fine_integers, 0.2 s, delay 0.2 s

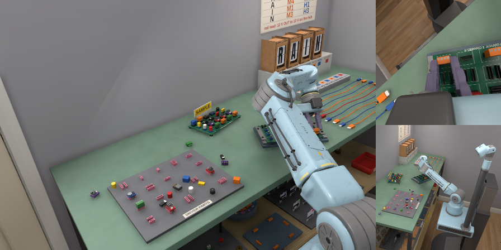R 401 -392 47, -62 39 -68, 53 85 0, 20. Base. Camera -110 469 577, 75 -47 -47, -57 -82 -8
40079,-39246,4688,-6486,-22456,-2796,1962,0,0,0

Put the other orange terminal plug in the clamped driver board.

40077,-39261,4431,-6486,-22455,-2792,0,1,-3,-1
